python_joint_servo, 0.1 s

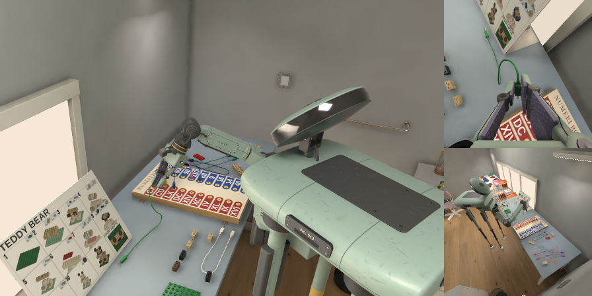R joints 50 90 -65 107 -73 84 -40, 712 126 962, 11 50 -86, 97 12 19, 11. Torso joints 594. Base. Camera -331 706 1749, 67 -57 -47, -61 -79 7
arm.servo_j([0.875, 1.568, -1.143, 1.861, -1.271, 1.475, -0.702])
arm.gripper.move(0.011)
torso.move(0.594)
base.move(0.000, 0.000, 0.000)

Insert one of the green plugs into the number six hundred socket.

arm.servo_j([0.913, 1.505, -1.128, 1.770, -1.254, 1.462, -0.789])
arm.gripper.move(0.000)
